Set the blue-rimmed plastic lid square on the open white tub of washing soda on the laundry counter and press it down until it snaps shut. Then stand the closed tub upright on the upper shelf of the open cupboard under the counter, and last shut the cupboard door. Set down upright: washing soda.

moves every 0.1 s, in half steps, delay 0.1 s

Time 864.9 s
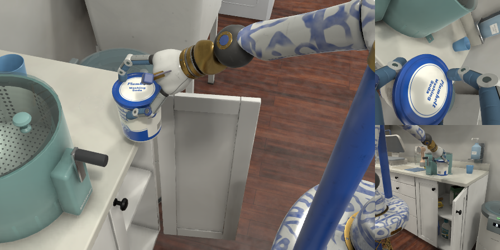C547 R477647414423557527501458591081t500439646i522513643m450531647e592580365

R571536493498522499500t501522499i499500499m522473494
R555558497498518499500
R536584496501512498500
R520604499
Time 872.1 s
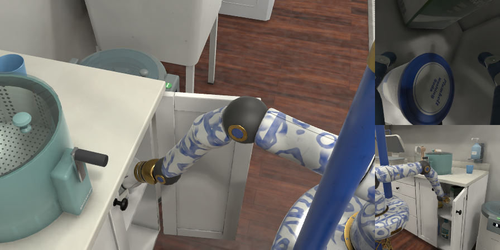C547 R444755439426556537514458590138t500422646i566538646m433539647e531653399

R558482471
R569478470
R572474474t500503500i497498500m502499500
R579468477t500508500i492495500m507496500e519440501
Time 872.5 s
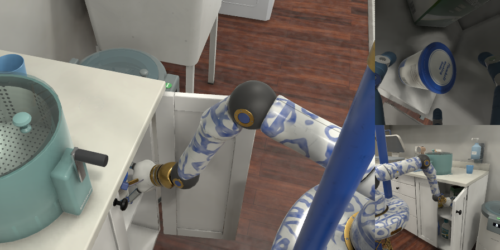C547 R458750433426556537514458590134t500424647i564537647m435538647e534642400

R583462478t500512500i489494500m510494500
R581462484t500510500i490494500m509495500
R573466487t500507500i495497500m508495500
R557474490t500505500i496498500m504498500
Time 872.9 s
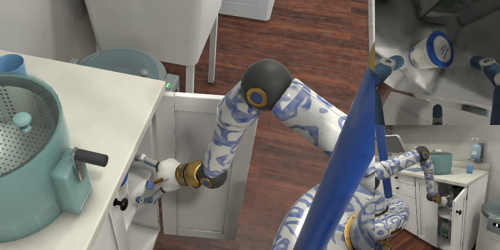C547 R473744430426556537514458590110t500436647i554531646m445532647e539631401

R539482493t500502500i499499500m499500500
R520490497i491495500m507496500
Rt500498500i499499500m501499500
Rt500501500i499499500m501500500
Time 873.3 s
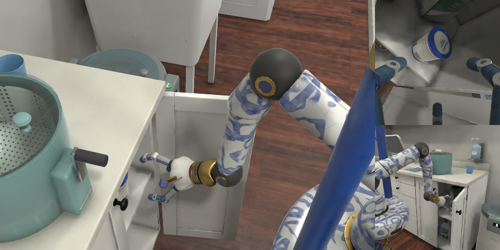C547 R478741429426556537514458590103t500438647i549528647m449529647e541627402

Rt500502500i503502500
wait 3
R500502500
hold
hold
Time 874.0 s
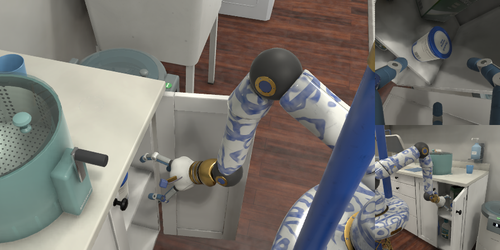C547 R478742429426556537514458590104t500440647i551530647m448530647e541628402

hold
R509486488498496499500t500507500i495497500m504498500
R516468474499492497500t500512500i490494500m509495500
R526448459497488497500t500511500i490494500m509494500e524440477
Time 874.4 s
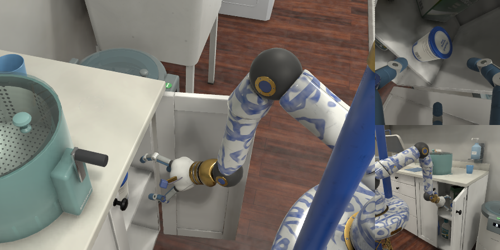C547 R479740427426557536512459590098t500444647i549528647m450529647e543624401

R531432446498484495500t500507500i490494500m509494500e537422471
R538414446498482495500t500504500i490494500m510494500e557408468
R537402454498482495500t500504500i490494500m510494500e575402466
R534396468496484494500t500509500i490494500m511494500e589402463
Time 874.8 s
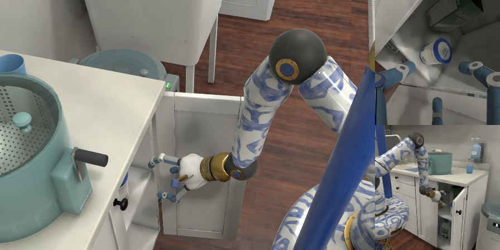C547 R487722416424560525499460592069t500454647i535520647m464521647e554606395

R531392480496484494500t500512500i490494500m511494500e599406458
R531386492498486495500t500512500i489494500m511494500
R528386500498488495500t500513500i489494500m512493500
R529388509498488495500t500513500i489494500m512493500
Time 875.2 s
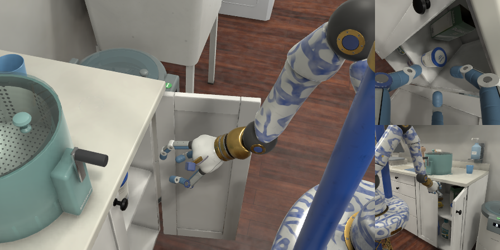C547 R493702413424563518489461592044t500467647i524514647m475514647e575588385

R533394525498488495500t500513500i489494500m512493500
R542414554500488496500t500513500i495497500m506496499
R549440580500486496500t500506500i495497500m505497499e543490493
R551470598499486497500t500506499
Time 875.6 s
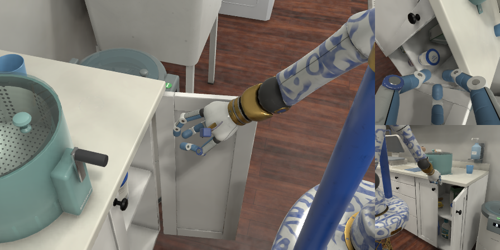C547 R501683420425566512481462590016t500483647i514508647m487508647e592582379

R551492603499488497500t500504498i494497497m506497497
R550502606499488497500t500503500i498499500m501499500
R550502606499488497500t500502499i496497498m504498498
R548502606501490498500t500505497i492495496m507496496
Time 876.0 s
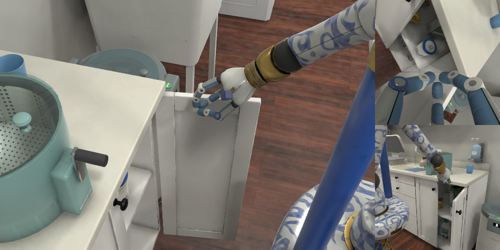C547 R511681442426567504472463589007t500488646i510506646m490505646e593586391

R548502606501490498500t500500501i501501501m499501501
R550502606501490496500t500498502
R548506604501490496500i504503502
R546518599501490498500
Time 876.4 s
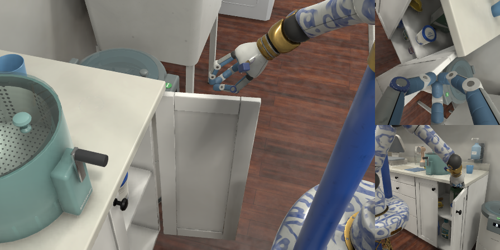C547 R523681467428569498463464586007t500488647i510506647m490506646e593594405

R541536588500492500500
R526568557500494500500
R510592519
R500584489
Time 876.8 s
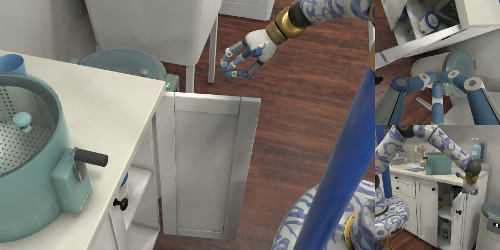C547 R529692479429570494458465584008t500488647i511506647m490506646e593605419

R499560474
R495530456e510490491
R494512438
R491500422
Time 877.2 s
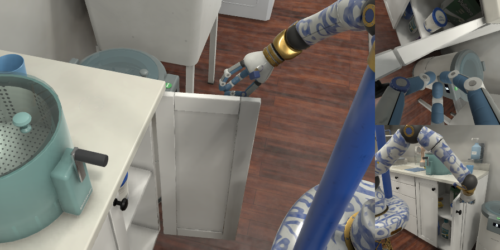C547 R528703471428569494459464584008t500488647i511506647m490506647e594605418

R487498410
R481500408499500502500
R475500407
R467502413499502502500
